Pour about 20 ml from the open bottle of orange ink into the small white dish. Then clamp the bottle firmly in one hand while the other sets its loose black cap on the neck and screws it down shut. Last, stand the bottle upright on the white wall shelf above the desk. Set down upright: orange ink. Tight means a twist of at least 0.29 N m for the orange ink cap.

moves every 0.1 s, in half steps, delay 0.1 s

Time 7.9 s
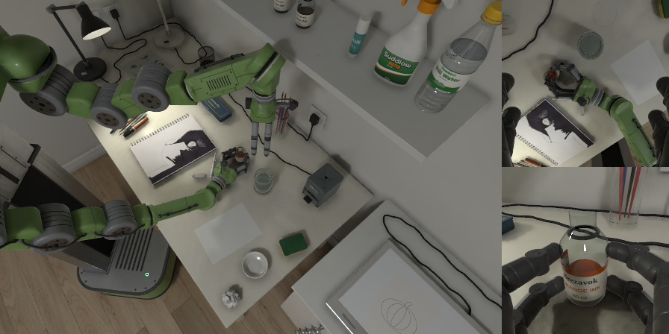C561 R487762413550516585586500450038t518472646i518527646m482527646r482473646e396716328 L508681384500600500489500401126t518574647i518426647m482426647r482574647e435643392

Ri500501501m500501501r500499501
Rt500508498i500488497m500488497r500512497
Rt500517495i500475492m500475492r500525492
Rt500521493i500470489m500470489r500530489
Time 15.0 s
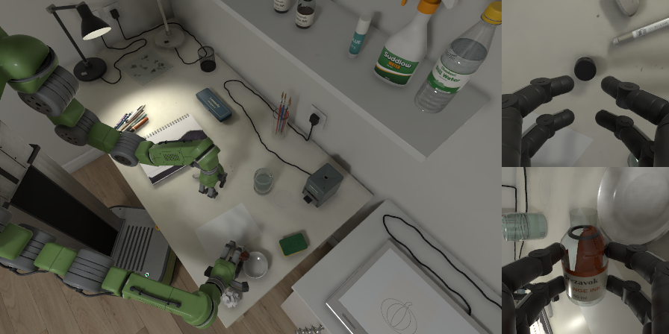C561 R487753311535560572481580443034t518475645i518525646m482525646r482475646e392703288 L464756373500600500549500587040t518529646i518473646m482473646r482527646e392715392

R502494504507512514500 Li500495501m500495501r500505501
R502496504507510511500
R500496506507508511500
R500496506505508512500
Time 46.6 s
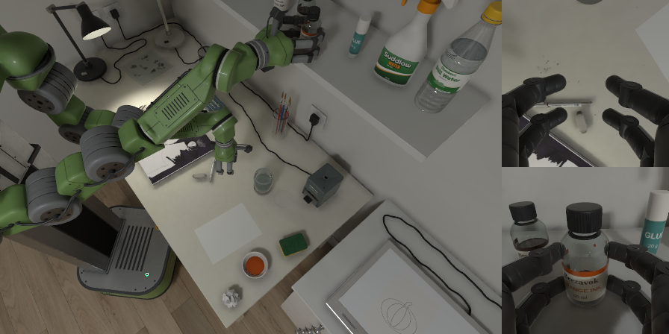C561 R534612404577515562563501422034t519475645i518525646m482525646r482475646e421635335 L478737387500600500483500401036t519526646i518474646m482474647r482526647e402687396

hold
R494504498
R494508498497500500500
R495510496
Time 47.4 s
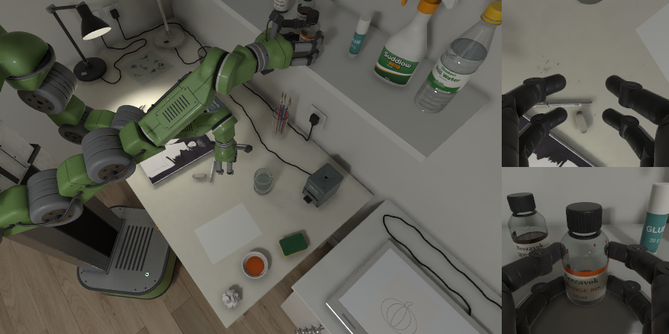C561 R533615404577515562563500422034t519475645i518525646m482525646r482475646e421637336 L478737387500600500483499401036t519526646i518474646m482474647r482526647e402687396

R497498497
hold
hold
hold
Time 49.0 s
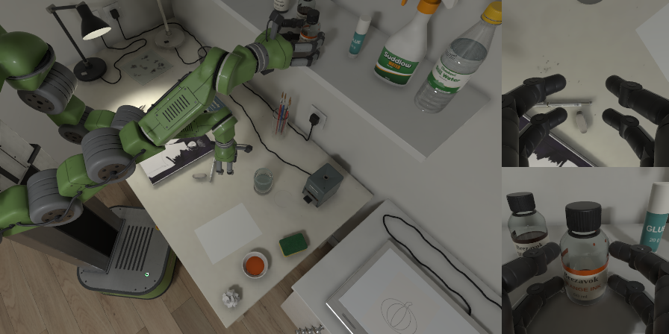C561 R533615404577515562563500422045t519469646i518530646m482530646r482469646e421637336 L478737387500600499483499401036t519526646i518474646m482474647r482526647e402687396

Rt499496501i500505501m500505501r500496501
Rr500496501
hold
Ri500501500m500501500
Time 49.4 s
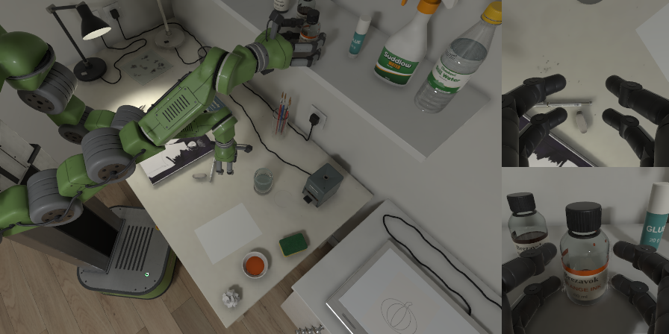C561 R533615404577515562563500422053t518466647i518535647m482535647r482466647e421637336 L478737387500600500483499401036t519526646i518474646m482474647r482526647e402687396

R488496493t500496500i500503500m500503500r500496500
R477494483
R467494474
R460492467
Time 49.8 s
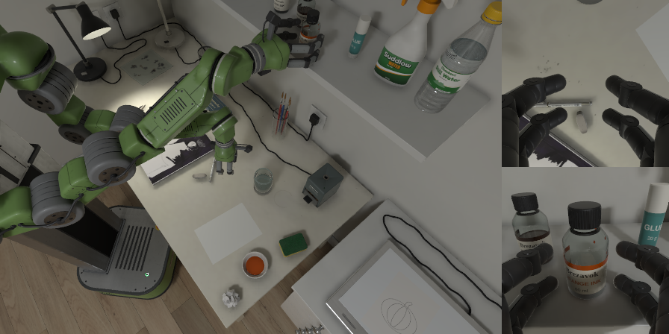C561 R529614400577515562563500422059t518462647i518537647m482537647r482462647e419641334 L478737387500600499483499401036t519526646i518474646m482474647r482526647e402687396

R454490464
R453490463
R450490460
R448490459
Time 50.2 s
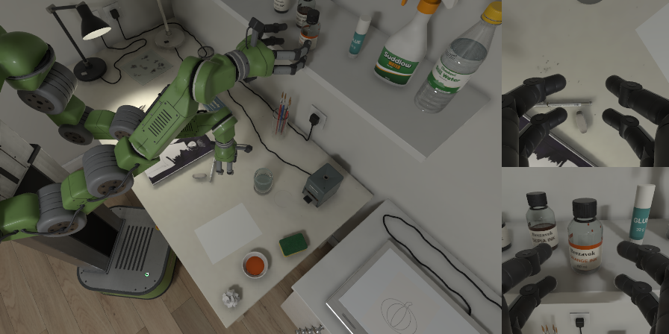C561 R521612394577515562563500422059t518462647i518537647m482537647r482462647e416650331 L478737387500600499483499401036t519526646i518474646m482474647r482526647e402687396

R453490463
R465492470
R479494482
hold
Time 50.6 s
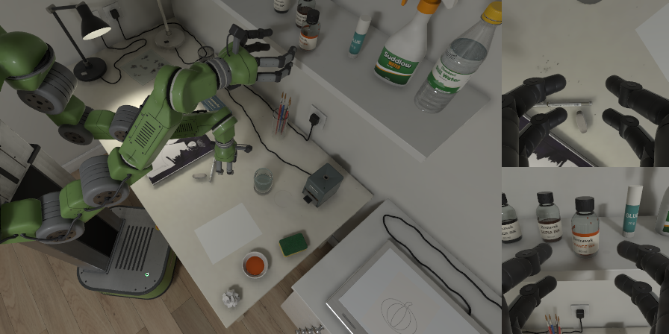C561 R514611388577515562563500422059t518462647i518537647m482537647r482462647e413654328 L478737387500600500483499401036t519526646i518474646m482474647r482526647e402687396

hold
hold
hold
hold
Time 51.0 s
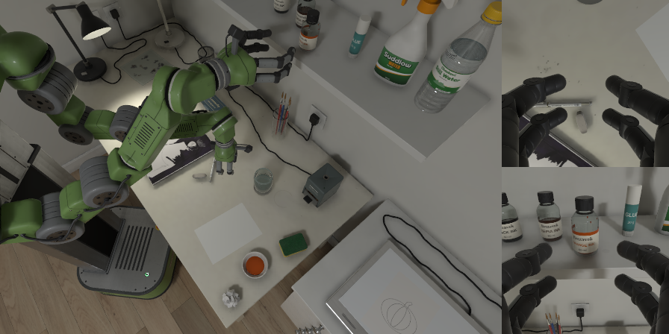C561 R514611388577515562563500422059t518462647i518537647m482537647r482462647e413654328 L478737387500600499483499401036t519526646i518474646m482474647r482526647e402687396

R496498499
hold
hold
hold
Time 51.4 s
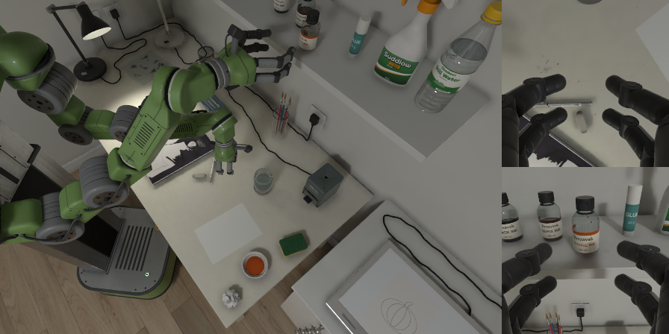C561 R514611388577515562563500422059t518462647i518537647m482537647r482462647e413654328 L478737387500600500483499401036t519526646i518474646m482474647r482526647e402687396

hold
hold
hold
hold
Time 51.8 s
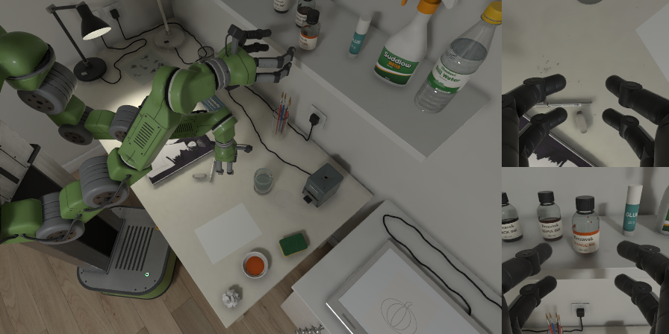C561 R514611388577515562563500422059t518462647i518537647m482537647r482462647e413654328 L478737387500600500483499401036t519526646i518474646m482474647r482526647e402687396

hold
hold
hold
hold
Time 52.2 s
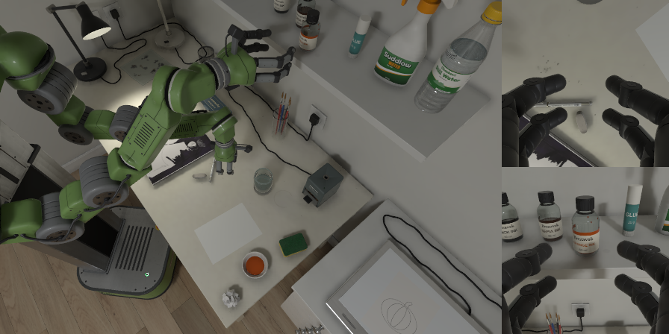C561 R514611388577515562563500422059t518462647i518537647m482537647r482462647e413654328 L478737387500600500483499401036t519526646i518474646m482474647r482526647e402687396

hold
hold
hold
hold
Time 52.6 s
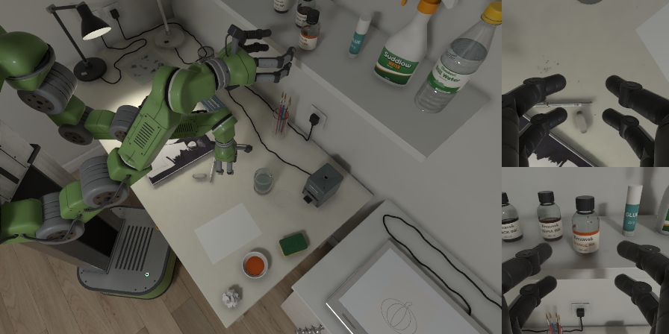C561 R514611388577515562563500422059t518462647i518537647m482537647r482462647e413654328 L478737387500600500483499401036t519526646i518474646m482474647r482526647e402687396

done
